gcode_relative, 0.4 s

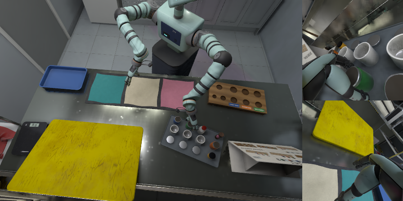R 557 63 194, 0 0 -100, 100 0 0, 81, tips 13 -10 103, 18 89 104, 3 90 105. L 489 522 53, 0 0 -100, -29 -96 0, 68, tips 13 1 104, 18 -79 106, 4 -80 105. Base. Camera 906 530 1055, -33 -29 -90, -68 73 1

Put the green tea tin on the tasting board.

T2 G91 G1 X0.2 Y0.1 Z-1.3 A0.0 B0.0 C0.0 S57.7
T2 M100 (thumb) 0.1 -5.8 -0.2
T2 M100 (index) 0.1 4.5 0.5
T2 M100 (middle) 0.0 5.0 0.0
